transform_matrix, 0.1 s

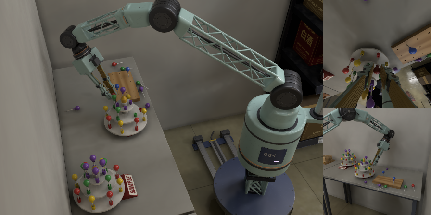R -3 -832 144, 16 50 -85, -93 36 4, 23. Base. Camera 1372 -430 1397, -72 -7 -69, -11 99 0
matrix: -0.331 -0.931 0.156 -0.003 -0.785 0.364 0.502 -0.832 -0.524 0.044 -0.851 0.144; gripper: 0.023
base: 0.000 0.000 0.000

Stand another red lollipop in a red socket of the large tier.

matrix: -0.330 -0.931 0.156 -0.002 -0.786 0.362 0.501 -0.832 -0.523 0.043 -0.851 0.135; gripper: 0.000
